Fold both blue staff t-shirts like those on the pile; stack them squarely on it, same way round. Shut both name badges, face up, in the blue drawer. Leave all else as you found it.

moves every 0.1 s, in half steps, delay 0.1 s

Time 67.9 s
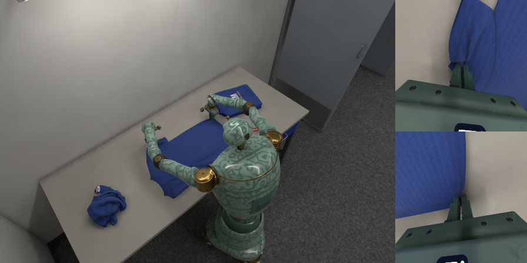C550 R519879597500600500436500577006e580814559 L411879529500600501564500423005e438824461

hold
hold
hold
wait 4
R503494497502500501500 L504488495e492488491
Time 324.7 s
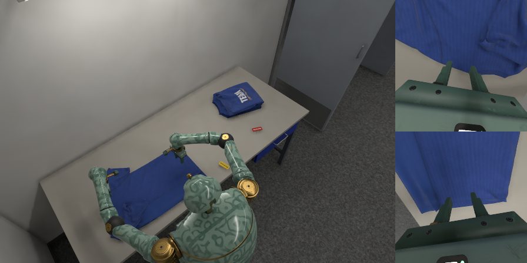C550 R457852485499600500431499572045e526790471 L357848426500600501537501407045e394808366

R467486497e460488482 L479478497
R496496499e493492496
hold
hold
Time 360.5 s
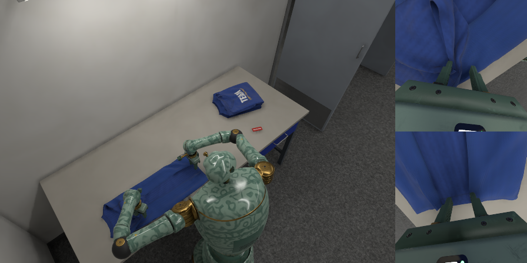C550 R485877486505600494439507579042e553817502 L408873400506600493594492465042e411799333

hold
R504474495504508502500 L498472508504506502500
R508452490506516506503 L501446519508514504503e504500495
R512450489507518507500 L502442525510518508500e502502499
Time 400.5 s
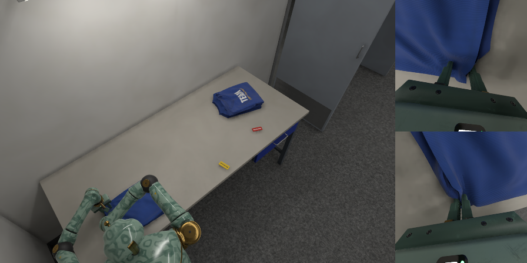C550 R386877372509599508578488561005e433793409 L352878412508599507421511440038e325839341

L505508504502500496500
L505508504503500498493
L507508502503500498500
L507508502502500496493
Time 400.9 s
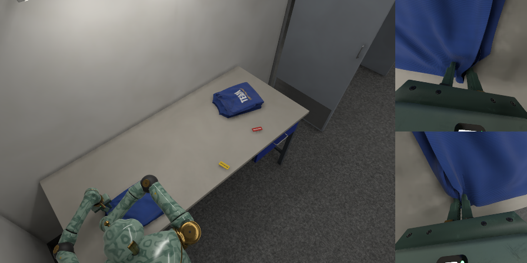C550 R386877372509599508578488561005e433793409 L354878413511599510422515440026e325840341

L505508504502500496500
L505508504502500496493
L507508502504500495500
L507508502502500496493
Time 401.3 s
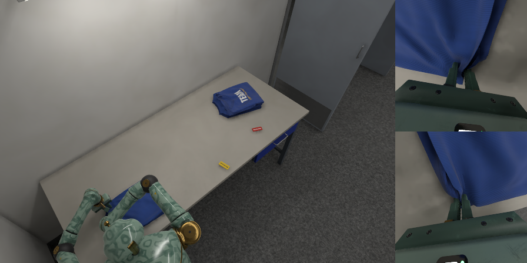C550 R386877372509599508578488561005e433793409 L355878414515598512422519440017e325841340

L507508502502500496500
L506510505503500498493
L505510504502500499493
L504510502500500500495
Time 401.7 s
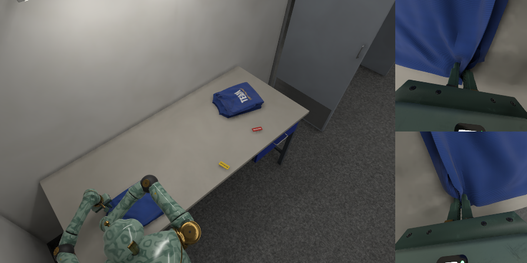C550 R386877372509599508578488561005e433793409 L356878415517597515423523441011e325842340

L503510500498500501495
L503510500498500501495
hold
hold
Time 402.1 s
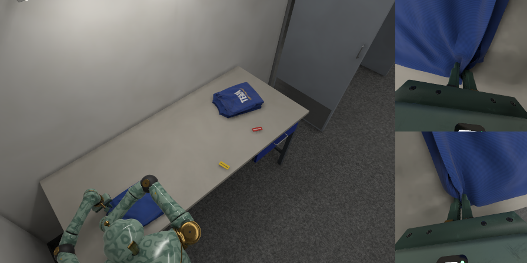C550 R386877372509599508578488561005e433793409 L356878415517597515423523441010e325842340

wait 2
R501484502497500502500 L501490502495500504500
R502468503496500505500 L501468504491500509500
R506458505495500506500 L502456506491500511500
R509454506493500508500 L504446505491500511500
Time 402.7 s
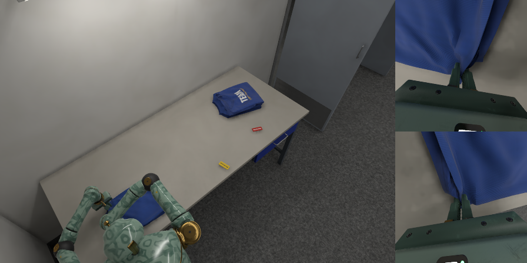C550 R386871373506600505579492561005e436790411 L356872416513599510422516440007e325836344

R510448507495498506500 L505442506491498511500
R515444511494498505500 L507438510494498512500
R519440516492498503500 L512436513495498511500
R520442517494498502500 L515438514494498509500
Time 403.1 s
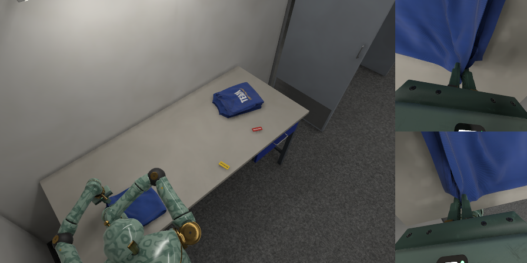C550 R389859376502600500578498562005e445783415 L358859418504600505422507438007e327824351

R513464511 L510460507
R504486502498500501500
L497498500500500500500
hold
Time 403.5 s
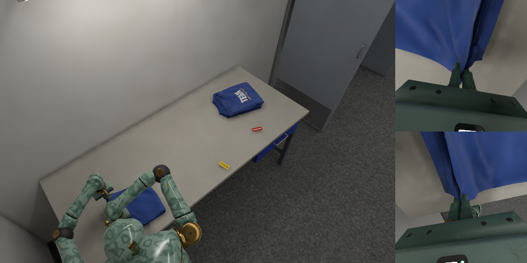C550 R391854377501600499578500563005e449781416 L359854419502600504422504437007e329819353

hold
hold
hold
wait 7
R502496499 L502494499
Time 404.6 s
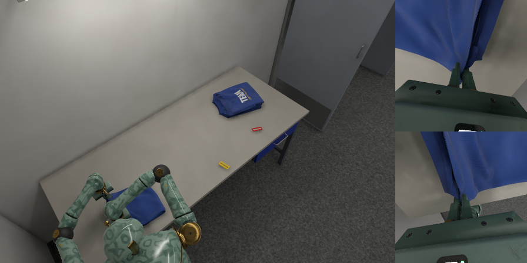C550 R391854377501600499578500563005e449781416 L359854419502600504422504438007e329819353

R502482499e503470488 L502480499e502472496
R500464497e505440476 L502462496501500502500e506446491
R501450494503500500500e507428472 L501448494e509432489
R502446496e508432474 L502444496e511432492
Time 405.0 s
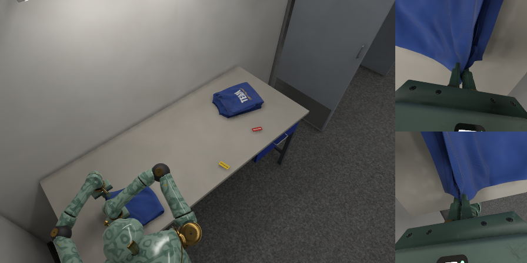C550 R391847377501600500578499563005e450770412 L359847419501600504422504438007e330809352

R501450502e510440480 L500450500e512442493
R500458503e510450483 L500460503e514452492
R500464500498500501500e507456485 L500466500e515458494
R500472497e503464488 L502474499e515466494
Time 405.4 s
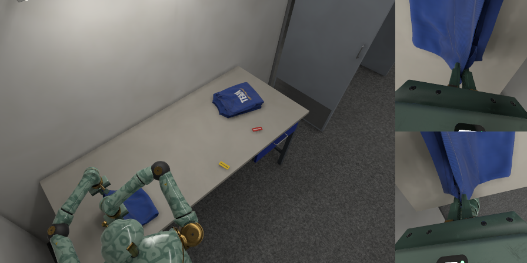C550 R391838377501600500578500563005e451758408 L359837419501600504422504438007e333797350

R500488500497500500500e500480493 L500490500e510482497
Re499496498
R500502500500500500500
L500496500500500500500
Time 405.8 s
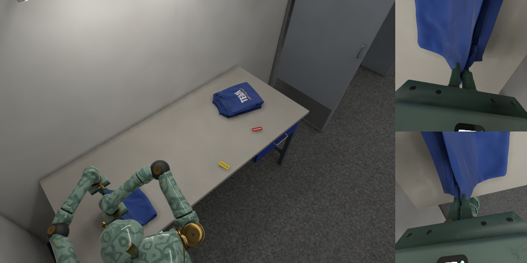C550 R391837377501600499578500563005e451756407 L359837419502600504422504438007e334795350

hold
hold
hold
hold
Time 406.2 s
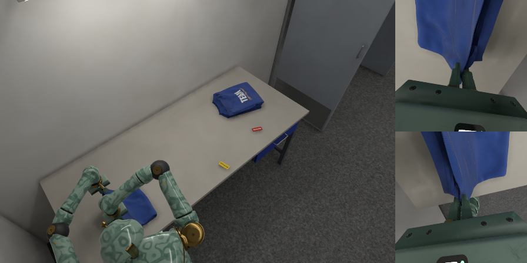C550 R391837377501600499578500563005e451756407 L359837419502600504422504438007e334795350

hold
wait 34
R506478508501498502500 L504478509500498500500
R511458519501496504500 L507456520503496500500
R513448525501494504500 L509448523503496500500
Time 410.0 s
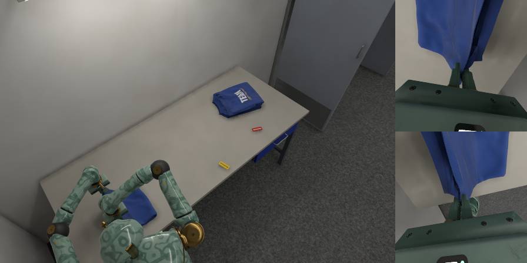C550 R391833378500600499577500563005e455754407 L359833421502600504423504437007e336792352

R512450523501494504500 L508450521503494500500
R510452525504496505500 L504450519503494500500
R510452525504496505500 L501450519504496502500
R512450526501496504500 L500450517504496502500
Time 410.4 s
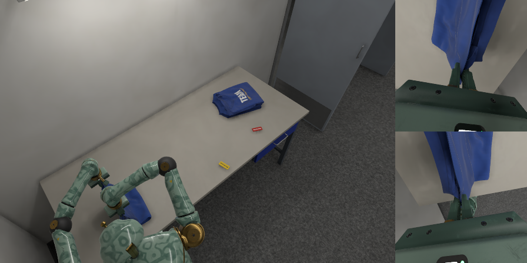C550 R394823384497600501575502566005e462749408 L361823425501600506425505434007e341785355

R512450526501494504500 L499450516504494502500
R510452527502492503500 L493450515504492499500
R508452529504488502500 L491450514504488499500
R508450529504486502500 L491450514506486501500
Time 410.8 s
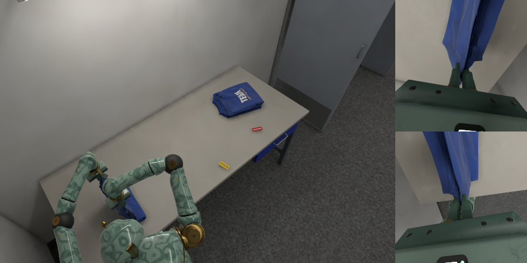C550 R396812390494600502571503570005e469746409 L360812429500600509428507430007e345778356

R510448530504486502500 L492450516507486500500
R511450532504486502500 L491450514507486500500
R508454531505486504500 L489450513507486500500
R508458531505486504500 L493454510507486500500
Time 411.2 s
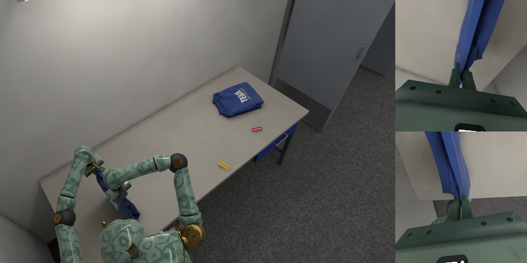C550 R398802397492600504563502577005e475745409 L358802432499599513436510424007e350771357

R508460531504486502500 L495460506507486500500
R508462531504482502500 L497462502504482499500
R507466530507478502500 L495464496502478496500
R508468529508476501500 L494466492502476496500
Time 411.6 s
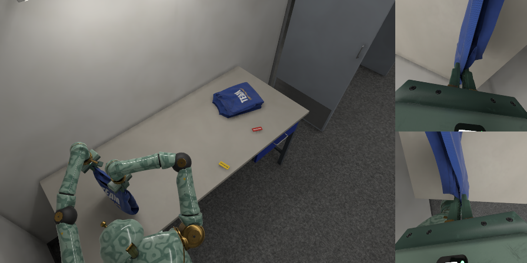C550 R400793404489599506553501585005e478744409 L356793433499599517446514417007e353766357

R508468529508476501500 L490468490500476497500
R507470530508476501500 L489470488500478497500
R507472530508476501500 L488472487500476497500
R507474530508476501500 L487474485500476497500
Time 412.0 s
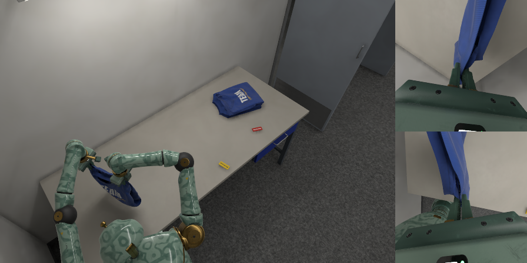C550 R402787411486599510537496593005e481745410 L354787431498598517462515409007e353762356

R506476528508476501500 L484478485502476496500
R506480528508476501500 L487480485502476496500
R503484525506476501500 L491482487500476497500
R502488526504478499500 L492486489500476497500
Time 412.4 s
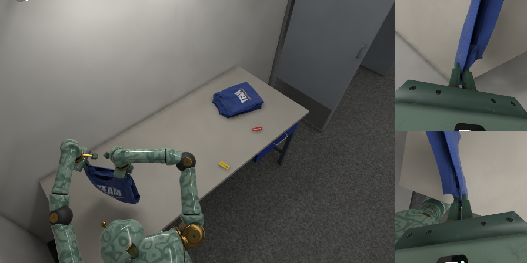C550 R403782417483598513520491598005e482747412 L351782428498598518479517404007e350760353

R502488526506478498500 L493488488499478496500
R499488526505478496500 L494488485499478496500
R499490526504478495500 L494488482499476496500
R499490526504478495500 L497490482499476496500
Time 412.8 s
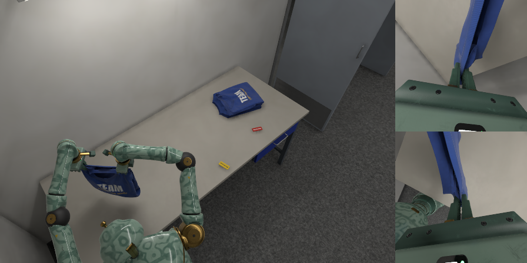C550 R403780423483598513503488599005e480749413 L350780426498598517497517402007e348758351

R499490526505476496500 L499492481499478496500
R499492526505476496500 L500492480500478497500
R496492525505478496500 L500492480500478497500
R495494524505478496500 L501492482499476496500
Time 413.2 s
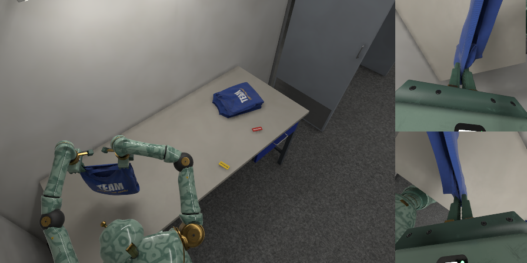C550 R402778429484598513485485598005e478751413 L349778422497599517514517403007e343757348

R493494525504478495500 L504494482499476496500
R493496525504478495500 L508496484499478496500
R491498521505478496500 L507496485499478496500
R488498521505476496500 L508496487499476496500
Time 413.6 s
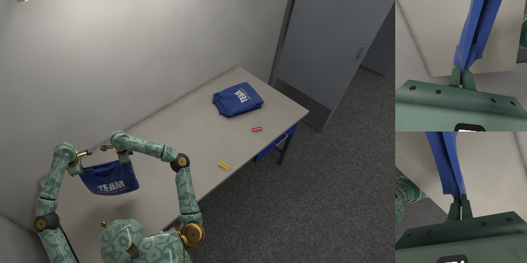C550 R401778435486598513469483594005e473753414 L350778419497599516531516406007e341755345

R489496523505476496500 L511498487502476496500
R488498524505476496500 L511498487502476496500
R487500522506476498500 L509498486504476495500
R485500523506476498500 L511498485504476495500
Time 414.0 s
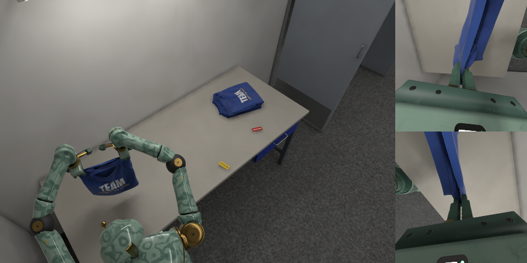C550 R398777440486598513452482586005e468755414 L352777416497599517548516414007e338754342

R485498523505476496500 L511498485502476496500
R485498523505476496500 L512498486502476496500e494482482
R485496523505476496500 L512498486502476496500e494484482
R484498522503476498500 L512498486502476496500
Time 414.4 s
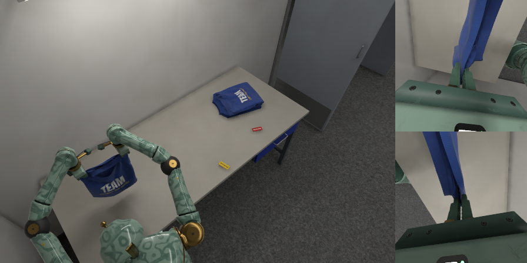C550 R395778446486598514437480575005e460757412 L354777413497598519563516424007e336751339

R484498522504476499500 L512498486504476495500
R484498522506476498500 L514498485504476495500
R484498519506476498500 L513496483501476494500
R485498516509476499500 L514496485501476494500
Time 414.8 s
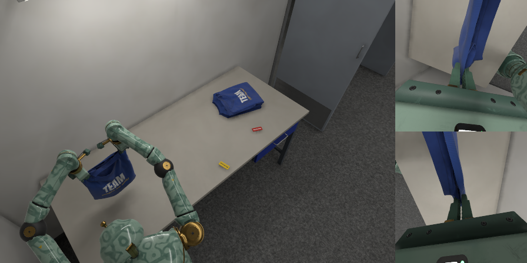C550 R391777451485598514424480562005e452758409 L357777411497598520576515437007e335749336

R485498516512476499500 L513498488502476493500
R483498515513476501500 L516498488502476493500
R482498513511476502500 L517498490501476494500
R481498511511476502500 L519498491501476494500
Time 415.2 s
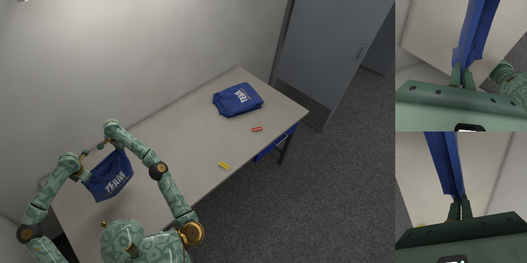C550 R387778454483597518414476545005e448759407 L360777408498598521587512452007e334746333

R479498513512476503500 L522498494502476493500
R480498510514476502500 L522498494502476493500
R479498508513476501500 L524498495501476494500
R479498508511476502500 L525498494501476494500
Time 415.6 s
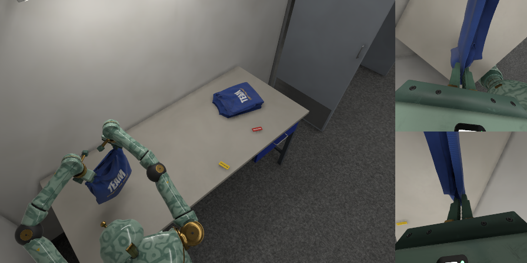C550 R383778457478595523408472527005e446759405 L364777407499598522595508469007e336744332

R478496506511476502500 L525498494502476493500
R479498505512476503500 L526498496502476493500
R478498504511478502500 L525498497501478494500
R488498504508486501500 L516498498500486497500
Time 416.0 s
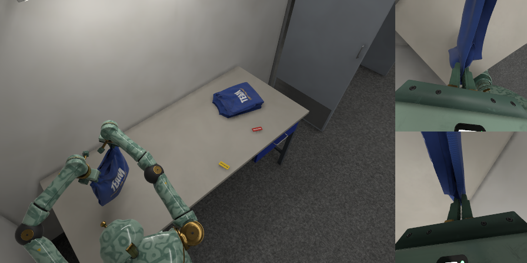C550 R378778458472592527405469508005e444760404 L370777406499597522599504486007e338741332

L506498498502496499500
hold
hold
L499498498
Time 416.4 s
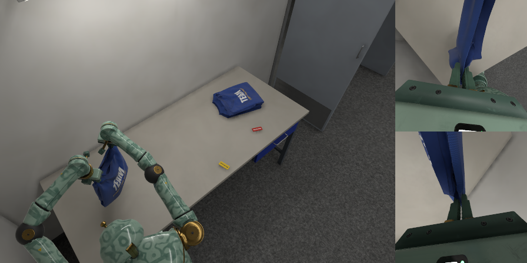C550 R377777459471591528405469503005e445760405 L371777406499597523599503490007e338741332

hold
E489493
E465475
E435453
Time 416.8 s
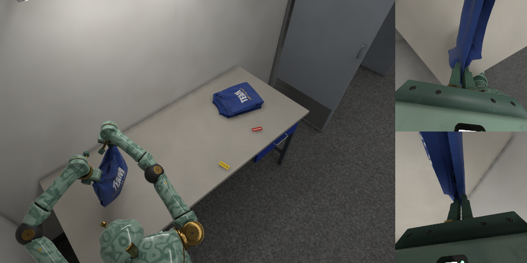C550 R377777459471592528405469503005e445760405 L371777406499597523599503490007e338741332

E415438
E415439
E437455
hold
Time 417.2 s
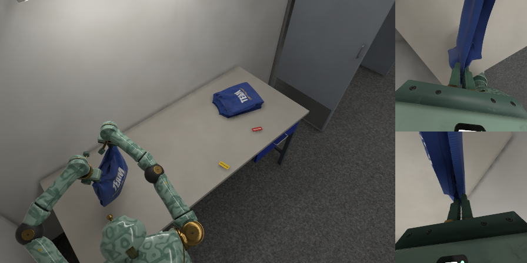C550 R377777459471592528405469503005e445760405 L371777406499597523599503490007e338741332

hold
hold
hold
hold
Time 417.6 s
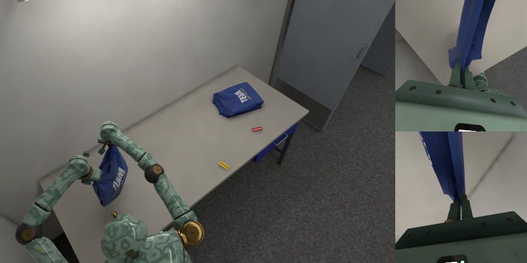C550 R377777459471592528405469503005e445760405 L371777406499597523599503490007e338741332

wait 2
B500499500
B500497501
B500494502
B500490502
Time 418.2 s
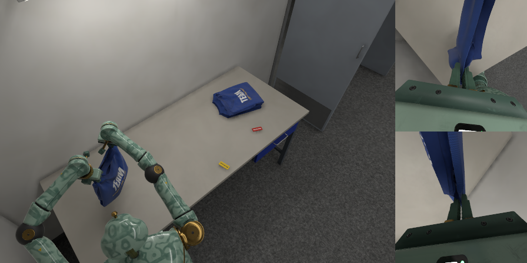C550 R377777459471592528405469503005e445760405 L372777406499597523599503490007e339741332

B499487503
R503498499 B499484504
B500481504
B500478505
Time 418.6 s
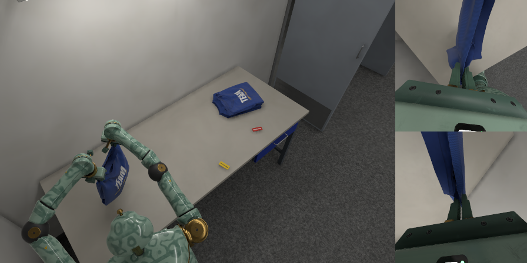C550 R382777461471592528405469502005e450760408 L377777409499597523600503491007e345741334

B499475506
B499472506
B499469507
B499467508
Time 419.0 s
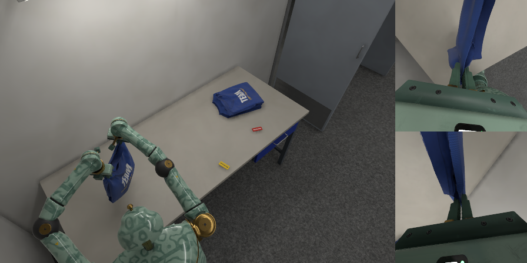C550 R389777466470592527405469500005e459760414 L385777413499597523600503493007e355741338

B499464508
B499461508
B499459510
B499456510
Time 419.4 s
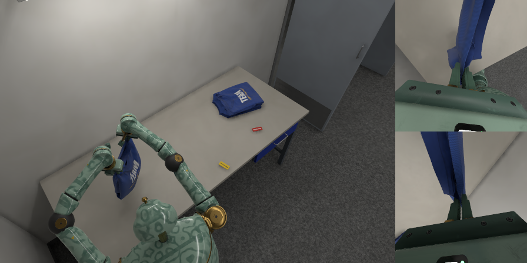C550 R400777472470592526405469498005e471760422 L397777419498597523600503496007e368741343

B499454510
B499452511
B499450512
B499447512
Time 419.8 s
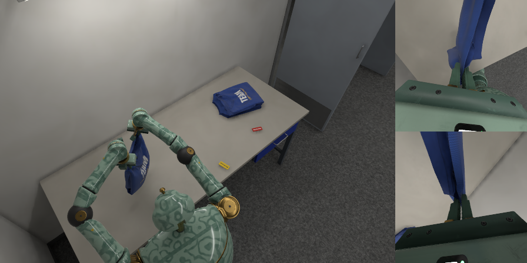C550 R412777480469592525405469495005e485760433 L411777427497597523600503499007e385741350

B499445513
B499444513
B499442513
B499440514
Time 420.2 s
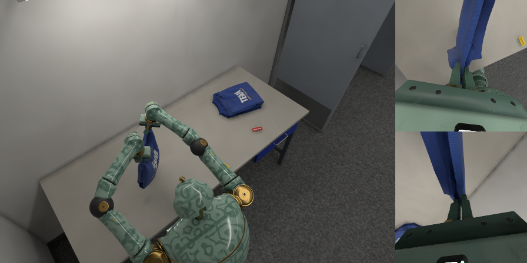C550 R427777490468592524405469491005e501760446 L428777437496597523600503503007e405741359

B499439514
B499438514
B499437514
B499435515
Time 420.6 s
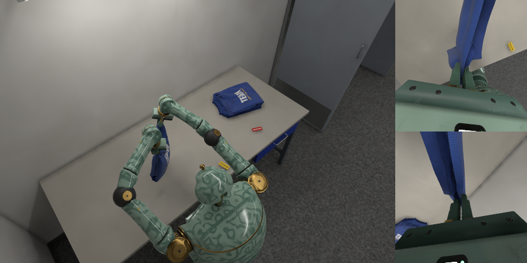C550 R443777502467592523406469487005e519760461 L446777449495597522600503507007e426741371

B499434515
B499434515
B499433515
B499432516
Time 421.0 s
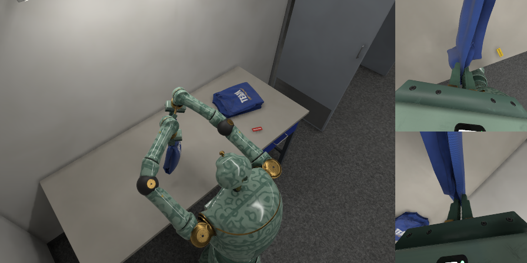C550 R459777516466592521407469483005e537760478 L465777463494597522599503512007e449741383

B499432516
B499432516
B499432516
B498432516
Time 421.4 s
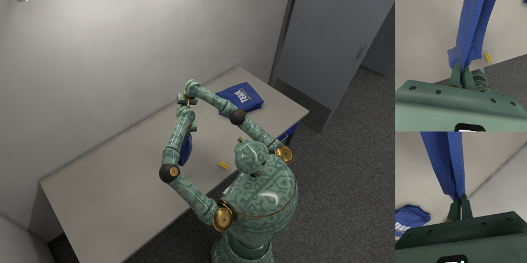C550 R474777530465592519408469478005e554760496 L483777478493597522599503517007e471741398

B498432515
B499432515
B499433515
B499434515
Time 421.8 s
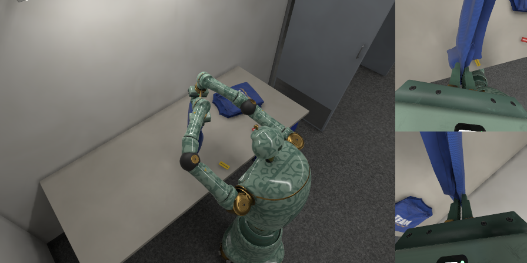C550 R490777546464592518409469474005e571760515 L500777494492597522598503521007e492741413

B499435515
R500498497500500500500 B499435515
B499436515
B499437514
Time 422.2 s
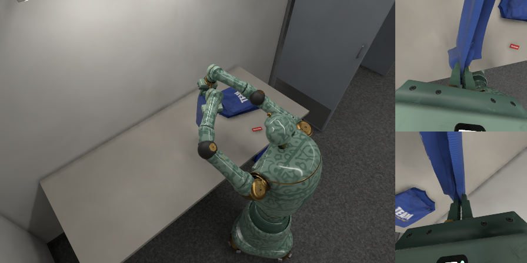C550 R503778561463592516410469470005e585760534 L516777509491597521597503526007e512741428

B499439514
B499441514
B499442513
B499443513
